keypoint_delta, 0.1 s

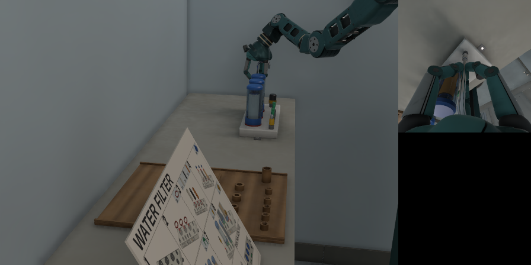R 230 433 1950, -5 100 1, 100 5 3, 3, tips 0 -11 152, 8 5 152, -8 5 153. Base. Camera 554, 0 31 95, 100 -1 0

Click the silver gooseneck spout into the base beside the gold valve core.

R503502499500500503491500503t499510495i493494496m511489492 B500500500
